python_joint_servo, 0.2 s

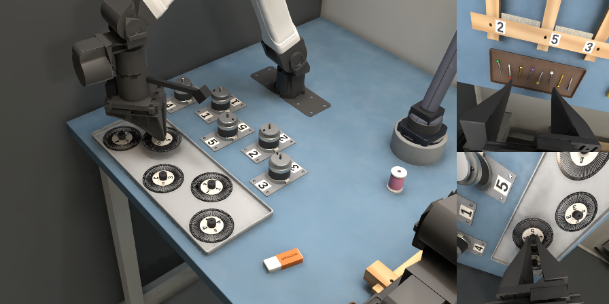R joints -6 22 96 61 90 41, 392 -306 839, 0 0 -100, 73 69 0, 14. L joints -1 26 77 79 86 -1, 397 296 907, -2 -7 -100, 0 100 -7, 75. Camera 815 428 1532, -47 -59 -66, -78 62 1
right.servo_j([-0.105, 0.392, 1.684, 1.066, 1.569, 0.710])
right.gripper.move(0.014)
left.servo_j([-0.018, 0.446, 1.338, 1.378, 1.502, -0.023])
left.gripper.move(0.075)

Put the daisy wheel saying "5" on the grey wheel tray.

right.servo_j([-0.102, 0.400, 1.700, 1.044, 1.569, 0.712])
right.gripper.move(0.004)
